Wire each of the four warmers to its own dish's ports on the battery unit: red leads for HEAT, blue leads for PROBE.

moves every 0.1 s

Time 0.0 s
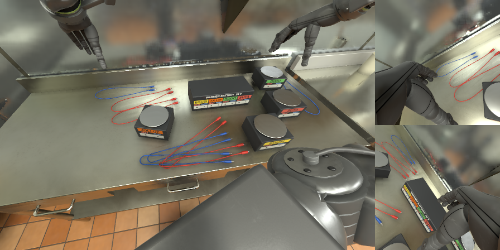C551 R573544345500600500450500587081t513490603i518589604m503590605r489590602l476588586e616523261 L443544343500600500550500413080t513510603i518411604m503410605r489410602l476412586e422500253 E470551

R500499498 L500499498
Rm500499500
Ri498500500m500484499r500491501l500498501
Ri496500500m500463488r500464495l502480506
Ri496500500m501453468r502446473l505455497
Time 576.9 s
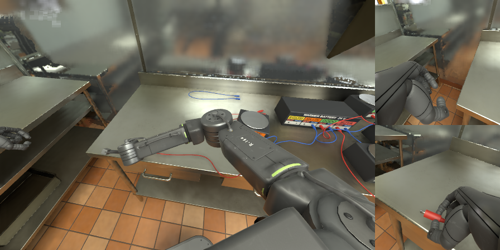C545 R434632335454589501502500600003t515527590i515549591m505537554r492534550l482534545e527576319 L375589318541584536563502422010t515476590i514444592m505464562r491466555l482467550e375550208 E480545

hold
R501495499500499500500
Rr500501499l500501500
hold
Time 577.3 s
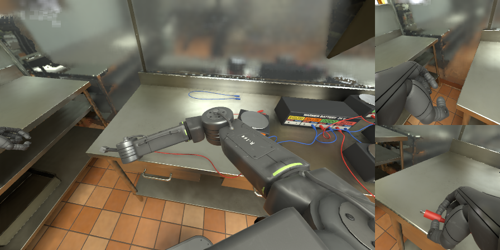C545 R434631335455589500501500600003t515527590i515549591m505537554r492535549l482534545e527575320 L375589318541584536563502422010t515476590i514444592m505464562r491466555l482467550e375550208 E480545

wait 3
R502499500
hold
hold
R502499500
hold
hold
R502486499
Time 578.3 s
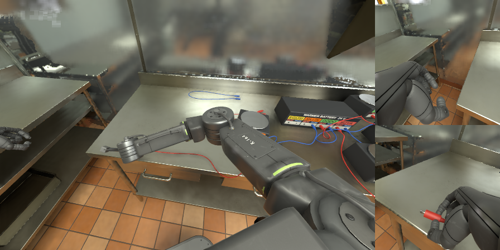C545 R434630336455589500501500600003t515527590i515549591m505537554r492535549l482535545e528574320 L375589318541584536563502422010t515476590i514444592m505464562r491466555l482467550e375550208 E480545

R503472500500501500500
R509456502500503500500e507476508
R516446506500505500500e512462511
R527445510500508500500t501504498i501496498r500501499l500500499e517448512
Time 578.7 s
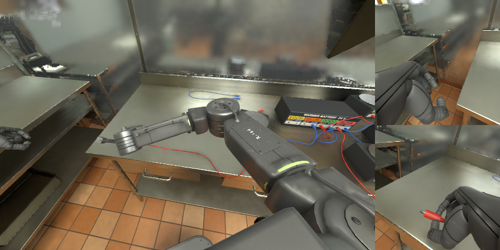C545 R437617337454589502504500600003t515527590i515549591m505537554r492535549l482535545e530568322 L375589318541584536563502422010t515476590i514444592m505464562r491466555l482467550e375550208 E480545

R535448514500510500500t501505498i501495498m500500499e520440510 Le500499502
R537459515500511499500t501506498i501494497e519443506
R534470513499511499500t500507498r500501499e517455503
R524482509t500507497i501493496l500501499e512472501
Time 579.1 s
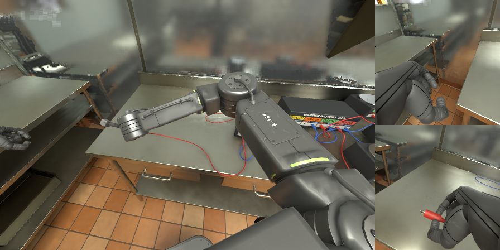C545 R447605341455589507515500599002t515528590i515548591m505537553r492536548l482535544e536551325 L375588318541584536563502422010t515476590i514444592m505464562r491466555l482467550e375550208 E480545

Rt501508497e506484500
Rt501506497i501494497m500501499r500500499
R503498501500501500500t501503499i501496499
R502499500i501497499l501499500
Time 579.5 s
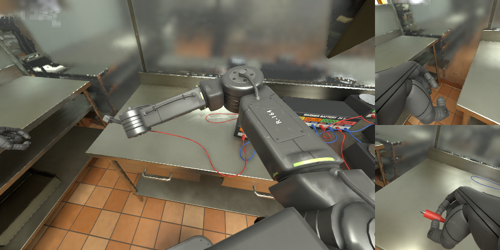C545 R449603342455589508518500598003t515528590i515549592m505538553r492536547l481536543e538547325 L375589318541584536563502422010t515476590i514444592m505464562r491466555l482467550e375550208 E480545

Rm500499501r500500501l501499501
Rt500503499m500499502
B498494496
B494483489
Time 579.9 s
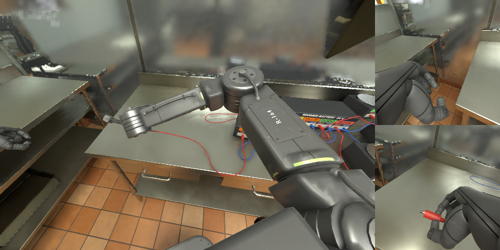C545 R449604342456589508518500598003t515528590i516549592m505537554r492536548l482535544e539547325 L375589318542584536563502422010t515476590i514444592m505464562r491466555l482467550e376550208 E480545

B490471481
B486460474
B483450468
B480444464
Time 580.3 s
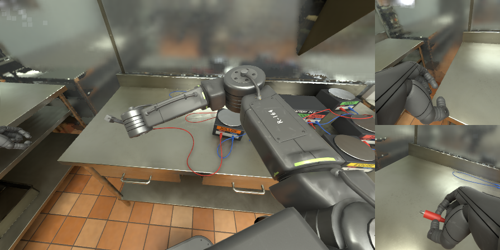C545 R450603342455589508518500598003t515528590i516549592m505537555r492536548l482535544e540547325 L376589318541584536563502422010t515476590i514444592m505464562r491466555l482467550e376550208 E480545

B478441462
B478441462
B480444464
B482450467
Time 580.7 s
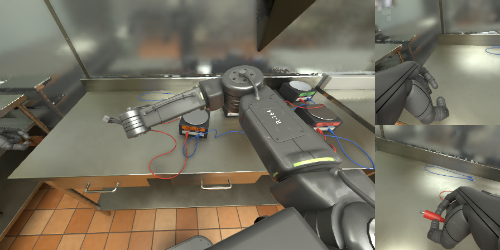C545 R449603342455589508518500598003t515528590i516549592m505537555r492536548l482535544e533547325 L374588318541584536563502422010t515476590i514444592m505464562r491466555l482467550e371550206 E480545

B485458472
B489468479
B494481488
B498493496
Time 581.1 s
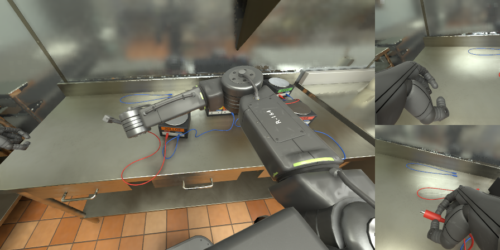C545 R448603342455589508518501598003t515528590i516549592m505537555r492536548l482535544e535547325 L374588318541584535563502422010t515476590i514444592m505464562r491466555l482467550e372550208 E480545

R495500498
hold
hold
hold
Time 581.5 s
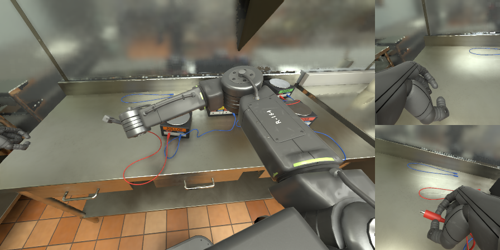C545 R449604342456589508518500598003t515528590i516549592m505537555r492536548l482535544e539547325 L375589318542584536563502422010t515476590i514444592m505464562r491466555l482467550e376550208 E480545

hold
hold
L500500499
hold
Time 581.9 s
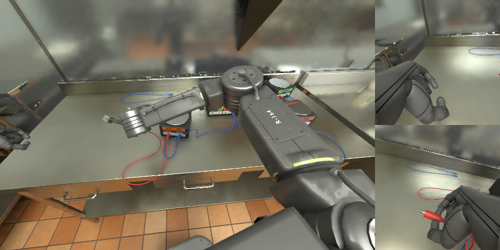C545 R449603342455589508518500598003t515528590i516549592m505537555r492536548l482535544e538547325 L375589318541584536563502422010t515476590i514444592m505464562r491466555l482467550e375550208 E480545

hold
hold
R517494506500505500500e508488500
R534490514500511500500e515472498
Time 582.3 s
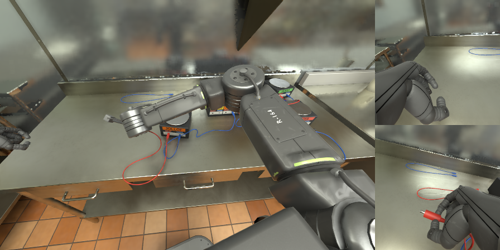C545 R451603343456589509520500598003t515528590i516549592m505537555r492536548l482535544e538546325 L375589318541584536563502422010t515476590i514444592m505464562r491466555l482467550e375550208 E480545

R554490523500518500500e525459496
R568492529500522499500t501503499i500496498e530455493
R577495533500525499500t501504498i500495497e535463493
R581497535499527499500t502505498i501494497m500500499e540476494
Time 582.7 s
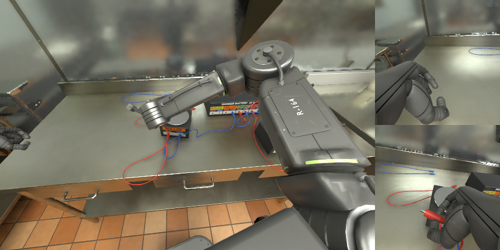C545 R471601353459589519542500591003t515527590i515549592m505537554r492536548l482535544e548534323 L375589318541584536563502422010t515476590i514444592m505464562r491466555l482467550e375550208 E480545

R582499536499528499500t501506497i501494496r500500499l500500499e543490496
R582499536499528499500t501507497i501493496e544498496
R582500536500528499500t500508497i501493496m500500499e544501495
R583499536500528499500t501508497e542502493
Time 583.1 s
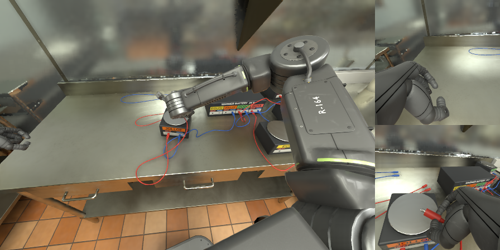C545 R497600364466589530567501574002t516528590i515548591m505537553r492536547l482535543e562531322 L374589318541584536563502422010t515476590i514444592m505464562r491466555l482467550e374550208 E480545

R583500536500528499500i502492496l500501500e540504492
R583500536499528499500e537506492
R582499536500528499500e533507492
R583500536500529499500e528506492
